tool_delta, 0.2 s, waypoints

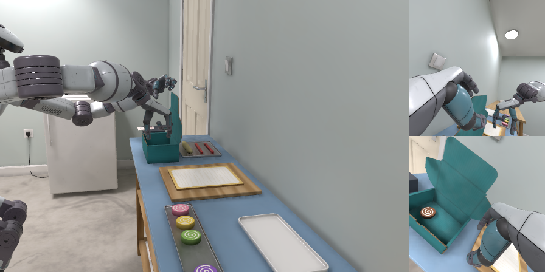R -185 381 1415, 0 100 1, 90 -1 43, 44, tips 22 13 154, 22 102 155, 9 54 93. L -207 235 1719, 4 37 -93, -73 65 23, 63, tips 21 -16 153, 30 -99 155, 6 -100 154. Base. Camera 531, 1 26 97, 100 -3 0

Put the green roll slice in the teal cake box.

R401481504500500509501t500500500i500500500m500500500 L500500499500500500501t500500500i500500500m500500500 B500500500
